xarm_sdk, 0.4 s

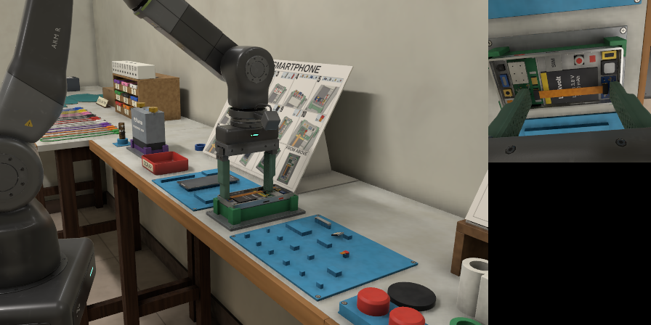R 468 64 47, -1 0 -100, -92 -39 1, 86. Camera 340 -779 333, 14 95 -27, 99 -14 0
arm.set_servo_cartesian([468.4, 64.5, 47.0, 179.6, -0.1, -67.0])
arm.set_gripper_position(661)

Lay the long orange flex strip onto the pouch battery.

arm.set_servo_cartesian([469.0, 64.1, 48.9, 179.6, -0.1, -67.0])
